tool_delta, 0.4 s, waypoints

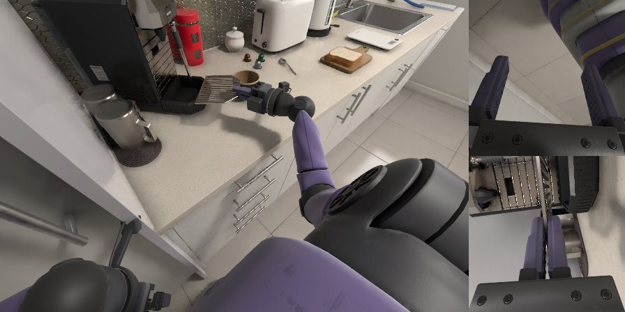R 10 291 454, -83 8 55, 8 100 -2, 2. L -156 397 0, 0 100 0, 100 0 -3, 68. Camera 380, 0 79 62, 100 0 0

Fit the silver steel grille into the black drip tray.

R516515553498505498498 L500500500500500500500
